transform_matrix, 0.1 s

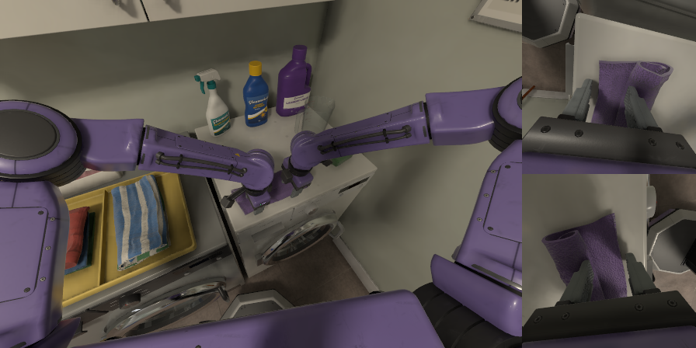R 468 -161 29, 13 5 -99, -94 -30 -14, 51. L 424 -30 27, 13 4 -99, 94 30 14, 51. Base. Head -8 52. Camera 124 -10 565, 61 -9 -79, -14 -99 0
right matrix: 0.307 -0.943 0.130 0.468 -0.952 -0.303 0.046 -0.161 -0.004 -0.138 -0.990 0.029; gripper: 0.051
left matrix: -0.308 0.942 0.134 0.424 0.951 0.305 0.045 -0.030 0.001 0.142 -0.990 0.027; gripper: 0.051
base: 0.000 0.000 0.000
head: -0.140 0.909

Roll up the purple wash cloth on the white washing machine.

right matrix: 0.315 -0.939 0.138 0.473 -0.949 -0.312 0.047 -0.159 -0.001 -0.146 -0.989 0.034
left matrix: -0.324 0.935 0.142 0.427 0.946 0.321 0.046 -0.027 -0.002 0.149 -0.989 0.032
head: -0.138 0.909
